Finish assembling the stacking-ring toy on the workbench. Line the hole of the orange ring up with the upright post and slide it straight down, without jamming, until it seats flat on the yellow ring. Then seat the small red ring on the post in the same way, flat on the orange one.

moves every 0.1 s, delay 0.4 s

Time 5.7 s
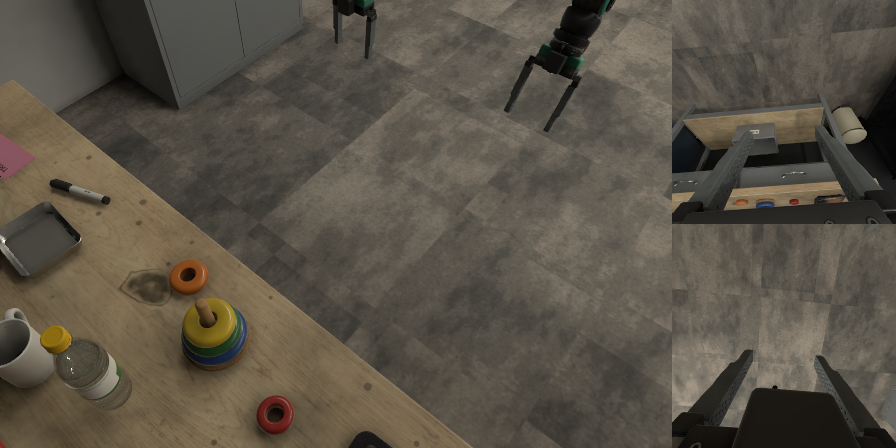C554 R510688514500600500424500565080e541583544 L599687451469588463576500435080e653603514

hold
B501501497
B505504490
B511508481
B517512471
B523516461
B528519451
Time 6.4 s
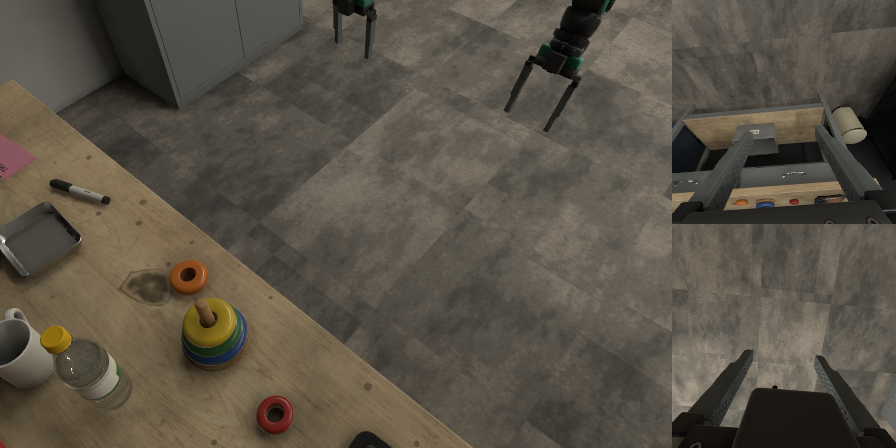C554 R510688514500600500424500565080e541583544 L599687451469588464576500435080e653603513

B533522443
B537524436
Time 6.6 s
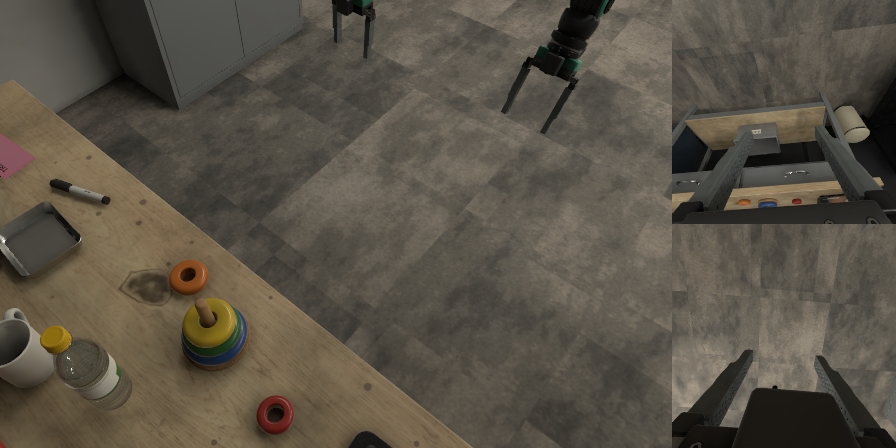C554 R509688514500600500426500568080e541583543 L596687448468588465574500432080e651603508

B541526430
B544528425
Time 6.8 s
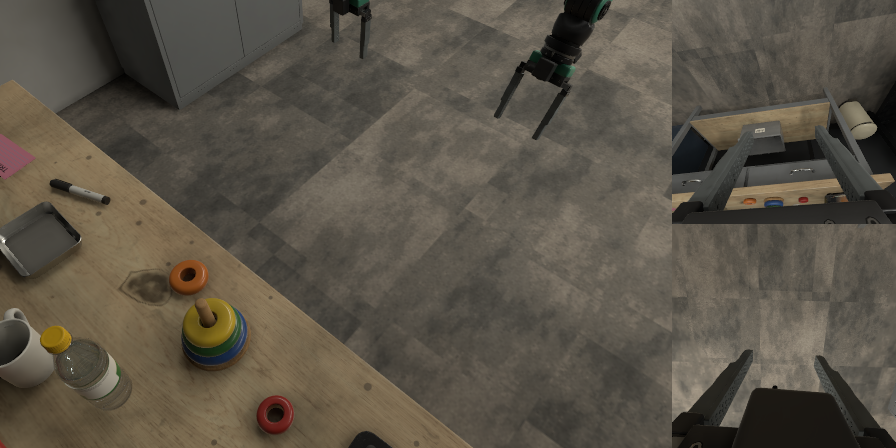C554 R507688515500600500431500572080e540583541 L589687444466588467570500428080e648603499

B546529421
B548530418
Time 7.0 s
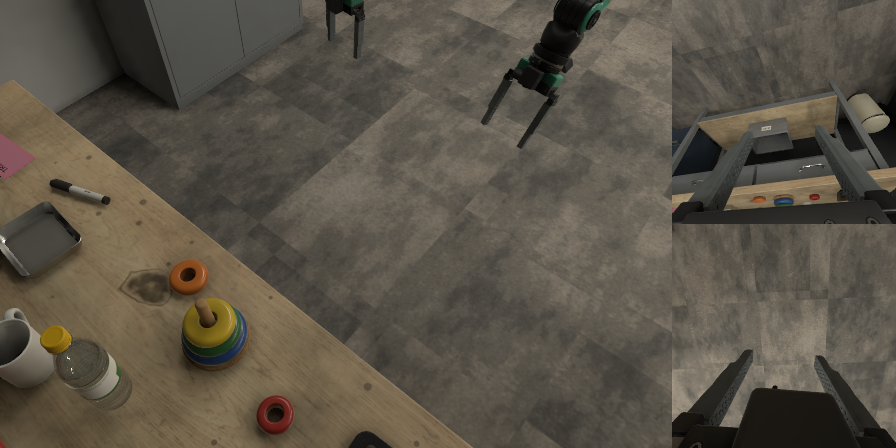C554 R503688516500600500437500578080e539583539 L579687438463588470563500422080e642603487

B549531416
B549532415
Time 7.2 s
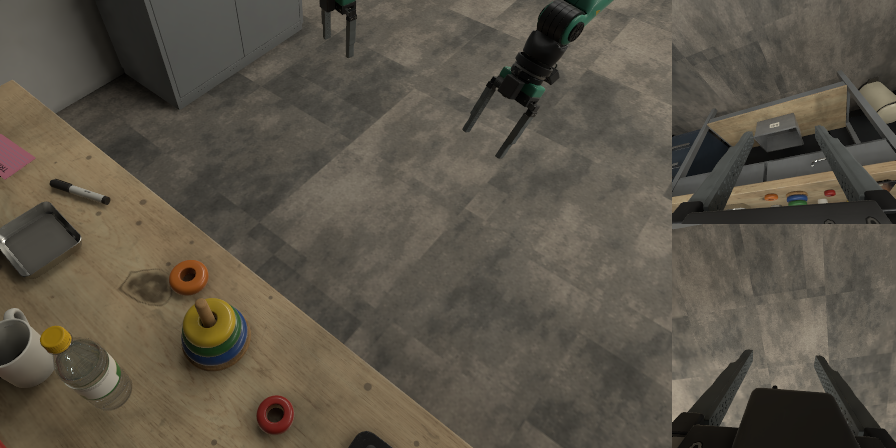C554 R499688518500600500446500584080e537583537 L567687432460588474555500416080e634603474

B549531416
B548530418
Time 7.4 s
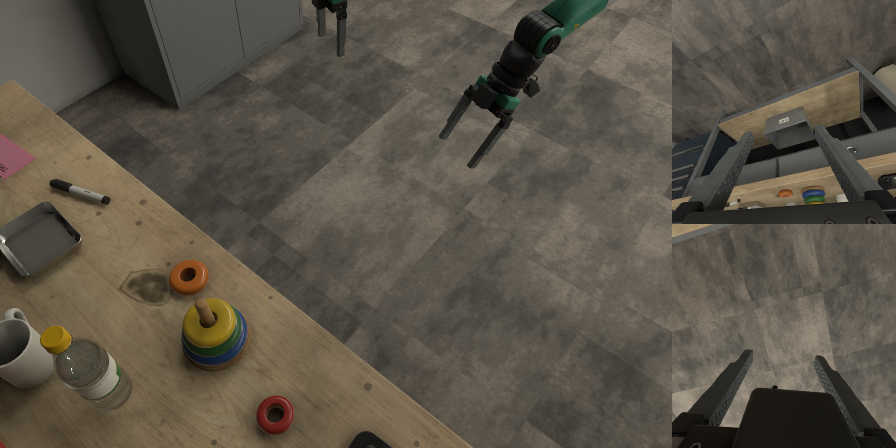C554 R495688520500600500456500590080e535583535 L552687427457588479545500410080e624603460

B546529421
B543528426
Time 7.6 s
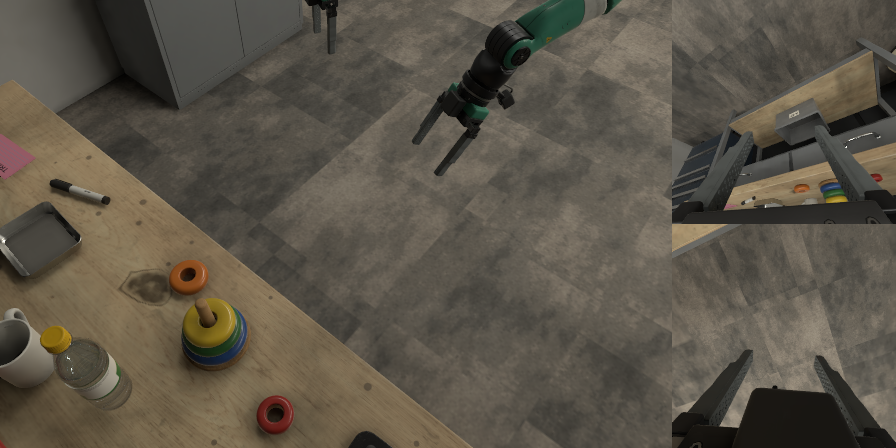C554 R491688523500600500467500594080e533583533 L536687423455588484533500406080e611603448

B540526432
B536523438
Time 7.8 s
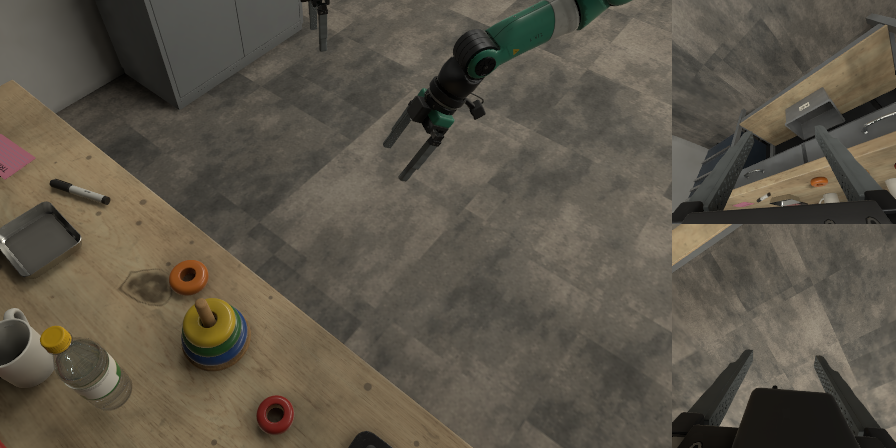C554 R488688526500600500479500598080e530583531 L521687422453588490521500402080e598603437

B531520445
B526518453
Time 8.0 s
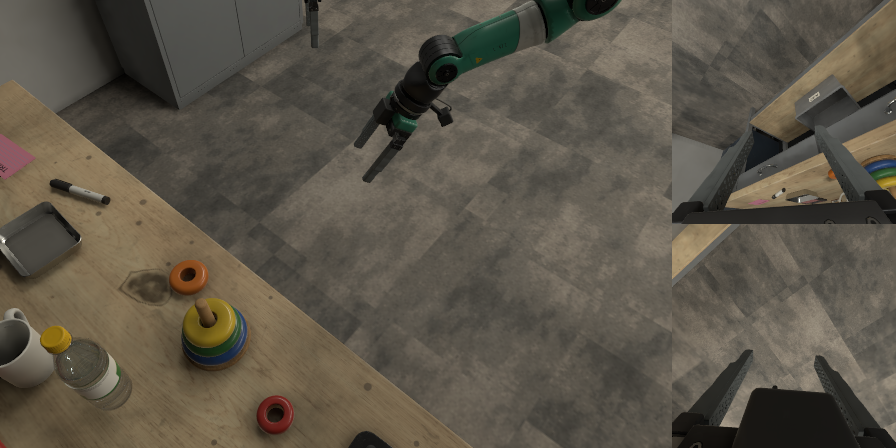C554 R485688529500600500490500600080e527583530 L505687422452588495510500401080e585603429

B521515462
B516511472
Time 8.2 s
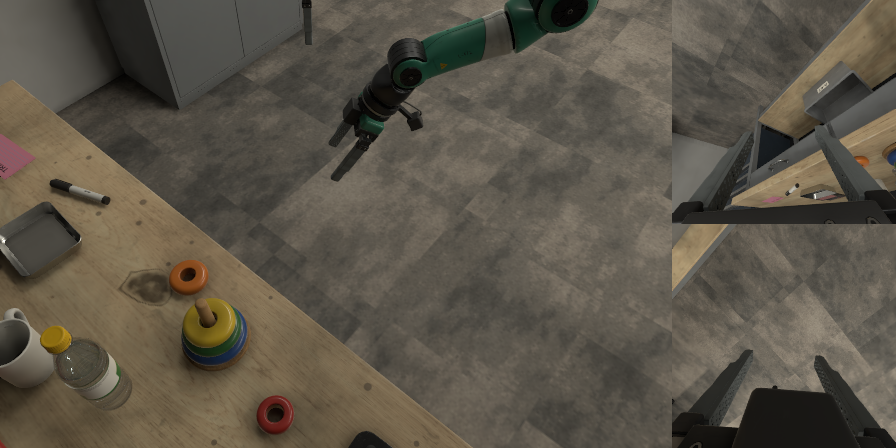C554 R482688532500600500500500600080e525583529 L493687424452588500500500400080e573603423

B510507482
B505503492
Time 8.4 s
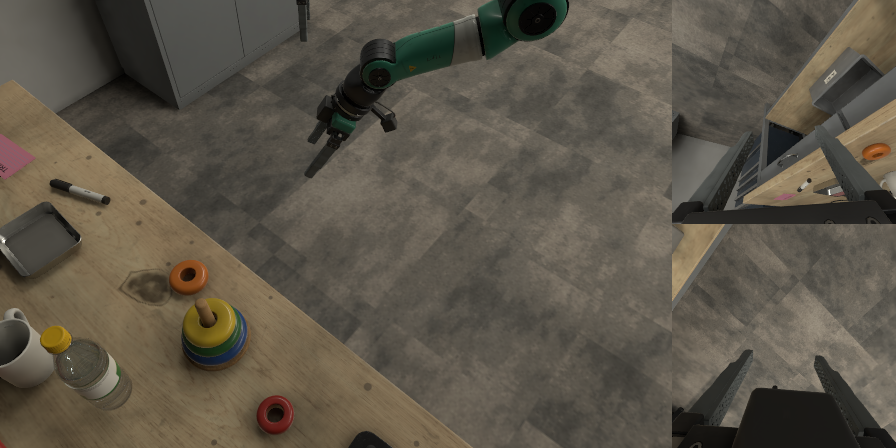C554 R481688536500600500508500600080e523583528 L483687427452588503493500400080e563603420

hold
hold
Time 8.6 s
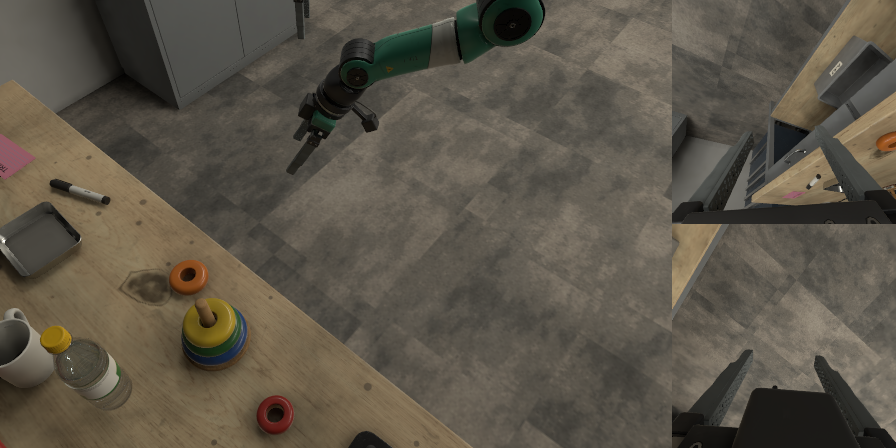C554 R480688537500600500513500599080e522583528 L476687428453588506487500401080e557603418

hold
hold
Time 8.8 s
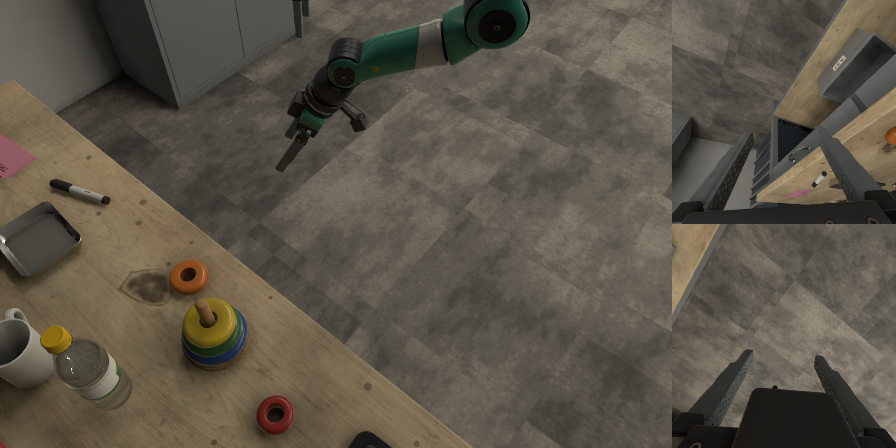C554 R480688538500600500515500599080e522583528 L473687429453588507485500401080e555603417

hold
L499500500
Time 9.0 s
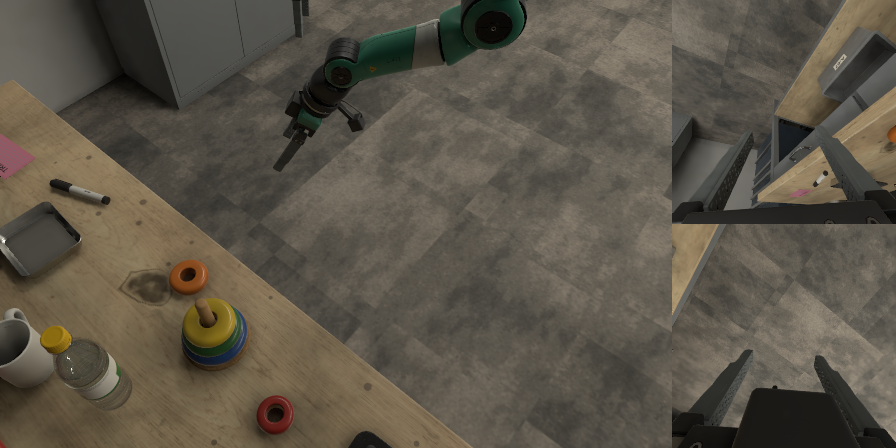C554 R480688538500600500515500599080e522583528 L473687430453588507485500401080e555603417

L496498502502499501500
L489493506505497503500
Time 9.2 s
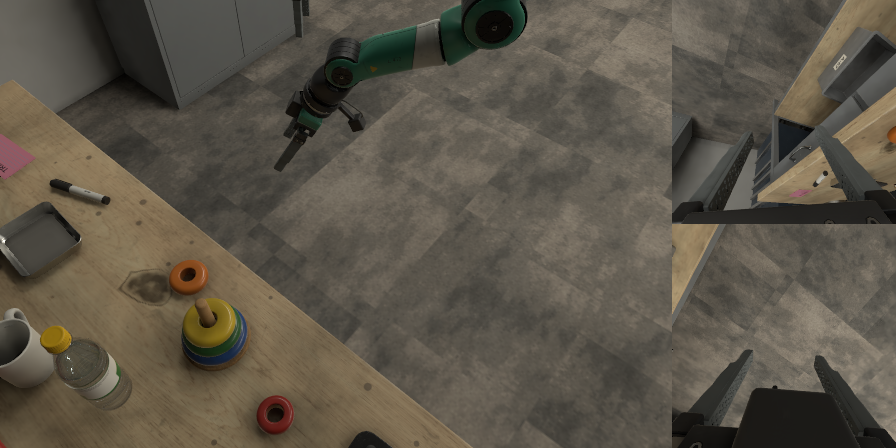C554 R480688538500600500515500599080e522583528 L473687430453588507485500401080e555603417

L479487511510494507500
L467479516516490510500
L456470519521486514500
L445459519526482517500
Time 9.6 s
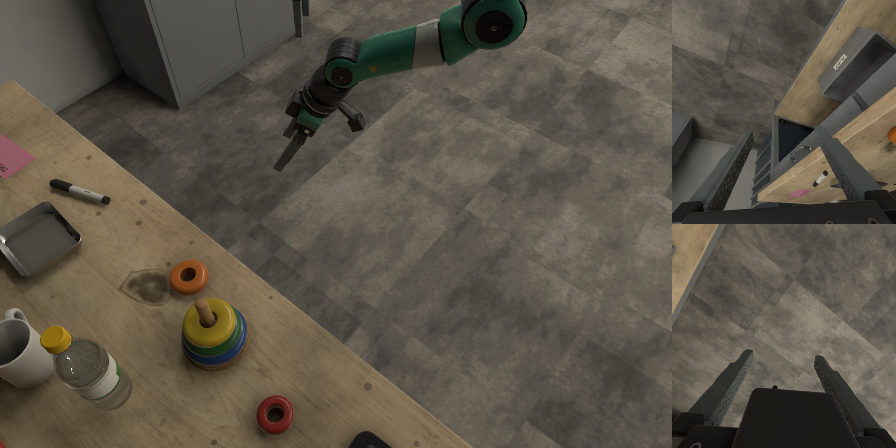C554 R480688538500600500515500599080e522583528 L473686430452587508486501401080e555603417

L435447516531479520500
L428435509536475523500
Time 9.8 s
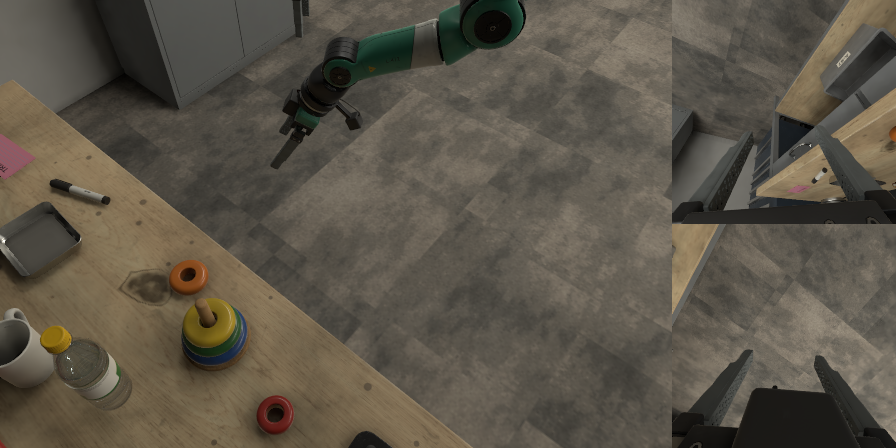C554 R480688538500600500515500599080e522583528 L469684432449585511489506401080e554603418

L423422497540471525500
L422412482544467527500
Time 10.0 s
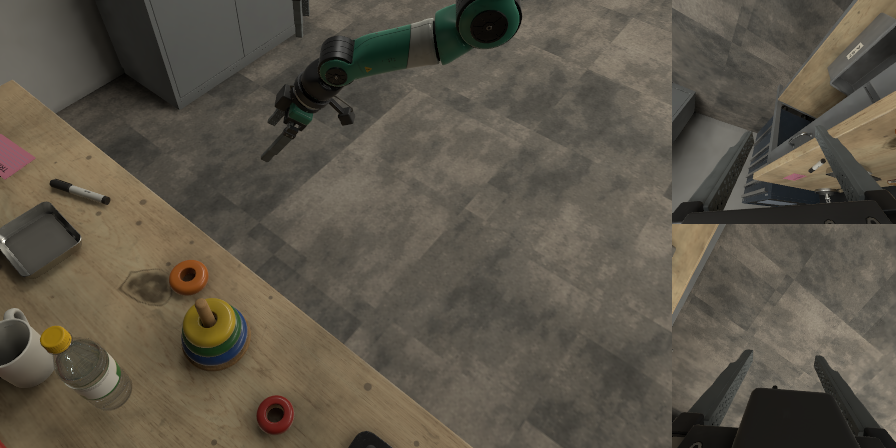C554 R480688538500600500515500599080e522583528 L462680435441579516496517402080e552602418

L424405464547464528500
L430403445550460529500
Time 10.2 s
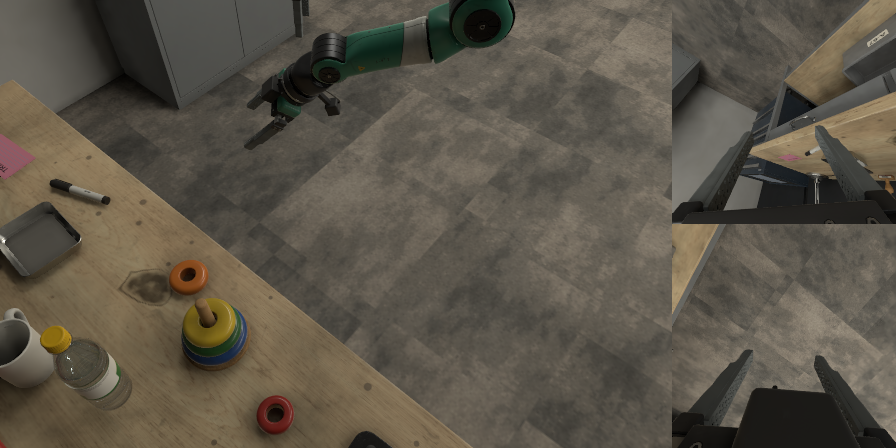C554 R480688538500600500515500599080e522583528 L452671437431569521505533406080e548602418

L441405426553457529500
L454413409555455529500
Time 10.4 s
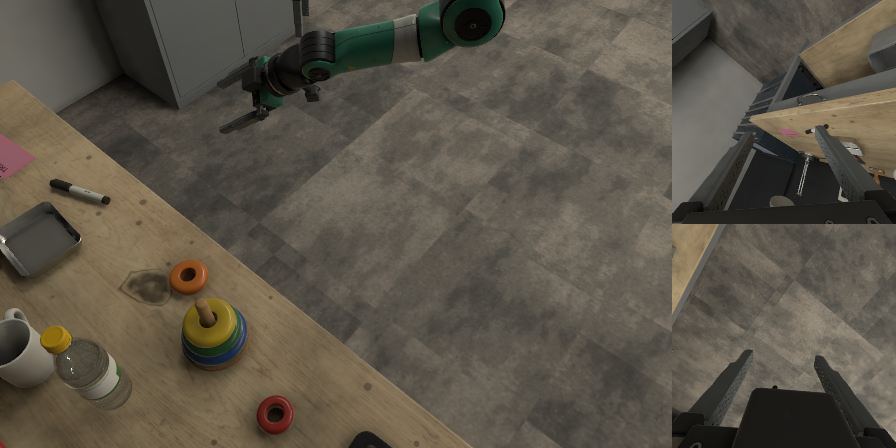C554 R480688538500600500515500599080e522583528 L439659437419554523513554417080e545602418

L469425395556453528500
L484443388557452525500
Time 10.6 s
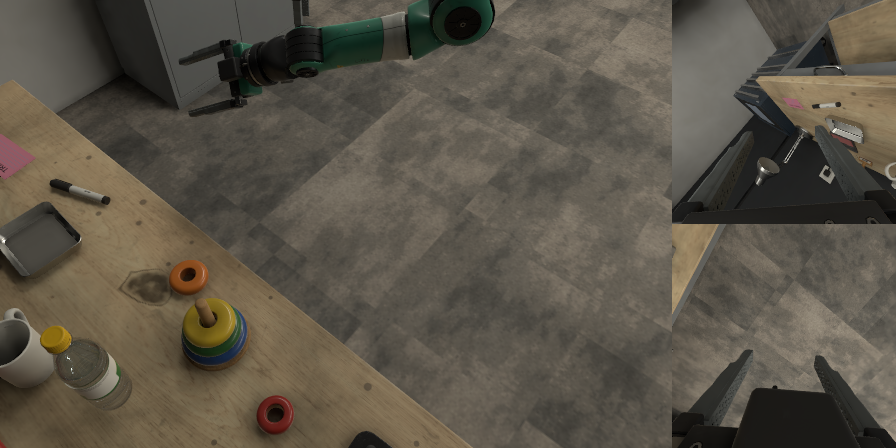C554 R480688538500600500515500599080e522583528 L427644432408535517518576438080e540601418

L499464386558451523500
L511485393559452520500
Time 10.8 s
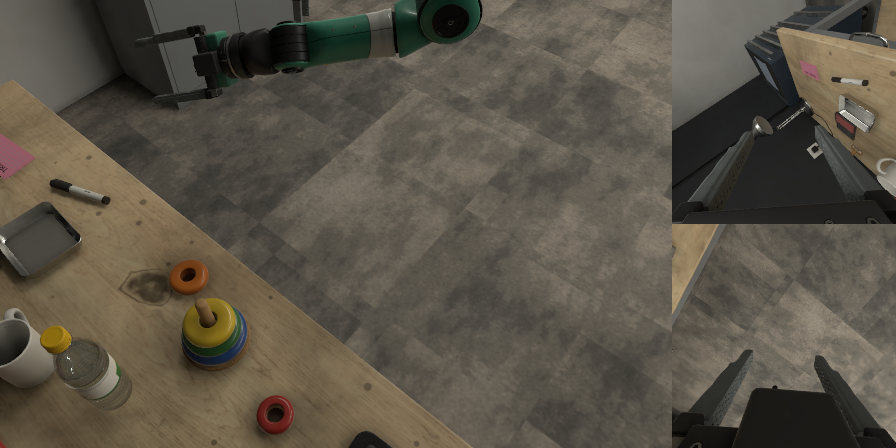C554 R480688538500600500515500599080e522583528 L417629420402517502515593467080e535600417

L520505405558453517500
L527522421557456514500
